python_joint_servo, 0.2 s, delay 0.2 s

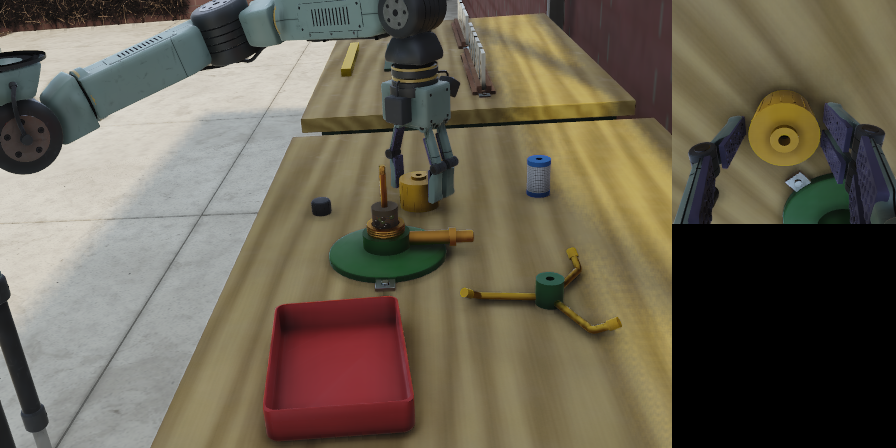R joints -15 105 88 78 76 95 -87, 761 -248 35, 0 0 -100, 40 -92 0, 70. Torso joints 547. Base. Camera 339 -1166 431, 28 87 -41, 94 -34 -8
arm.servo_j([-0.263, 1.830, 1.531, 1.353, 1.323, 1.666, -1.515])
arm.gripper.move(0.070)
torso.move(0.547)
base.move(0.000, 0.000, 0.000)

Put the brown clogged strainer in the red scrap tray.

arm.servo_j([-0.256, 1.871, 1.505, 1.327, 1.302, 1.703, -1.489])
